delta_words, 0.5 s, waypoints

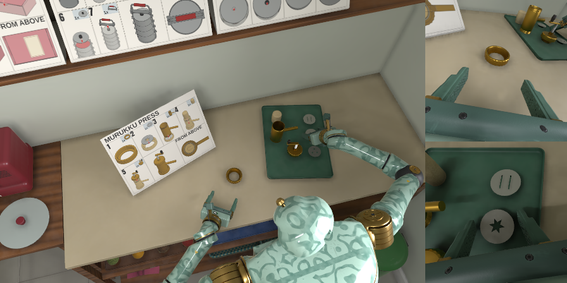R 398 1442 873, -24 75 61, 93 0 36, 68. L -3 1415 555, 33 38 87, 94 -1 -35, 88. Base. Camera 1467, -3 86 50, 100 3 0

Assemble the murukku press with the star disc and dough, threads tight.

R left 1 up 3 near 1 tipaway 0 close 24 L right 0 B500500500
